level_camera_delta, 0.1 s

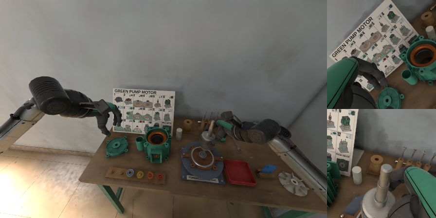R 195 420 353, -48 88 7, 20 3 98, 54, tips 12 9 125, 24 77 126, 6 79 126, -10 43 56, -22 42 51. L -189 315 313, 1 100 1, -25 1 -97, 36, tips 15 -21 125, 24 -72 125, 7 -72 125, -10 -40 66, -21 -40 59. Base. Camera 633, 0 59 80, 100 1 0

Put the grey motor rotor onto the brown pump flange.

R500502499500500500485t508547486i498476494m499476492r500500501l501500500 L500500499500500500501t500500500r500500500l500500500 B500500500
